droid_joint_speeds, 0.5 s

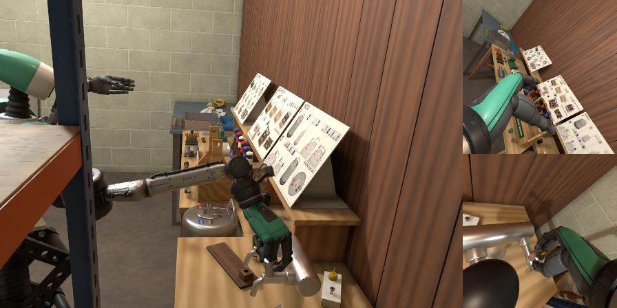R joints 89 91 -67 65 55 -79 54, 383 -784 1015, 0 0 -100, 16 -99 0, 23, tips 13 27 124, 24 65 125, 6 65 124, -9 40 61, -20 39 55. L joints 62 49 -17 144 32 -87 134, 474 147 1277, 72 -69 -8, -69 -72 2, 96, tips 15 12 123, 21 -106 124, 4 -106 125, -13 -107 122, -28 -104 102. Torso joints 224. Base. Camera -159 -1253 1494, 62 72 -31, 77 -64 6

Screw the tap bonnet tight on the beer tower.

[0.38, -0.52, -0.26, -0.68, -0.40, -0.54, 0.77, 0.75, -0.006, -0.031, 0.007, 0.003, 0.017, 0.004, 0.000, 0.012, 0.004, 0.001, -0.001, 0.000, 0.000, -0.002, 0.001, 0.00, 0.00, 0.00, 0.01, 0.00, 0.00, 0.00, 0.00, 0.000, 0.000, 0.000, 0.000, 0.000, 0.000, 0.000, 0.000, 0.000, 0.000, 0.000, 0.000, 0.000, 0.000, 0.000, 0.000, 0.000, 0.000, 0.000]
